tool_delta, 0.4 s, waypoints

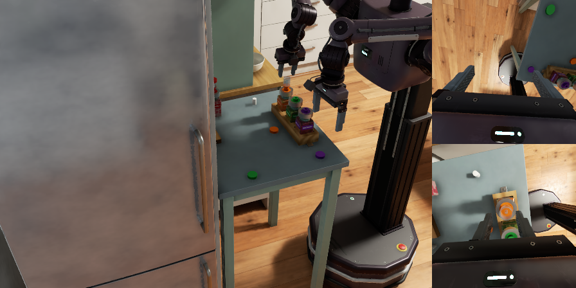R 260 980 1762, -6 97 23, 97 0 24, 44. L 322 863 1262, 0 100 0, -42 0 91, 110. Base. Camera 2058, -2 60 80, 100 3 0

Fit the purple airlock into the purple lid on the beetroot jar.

R492430501505497480500 L501500500 B500499500
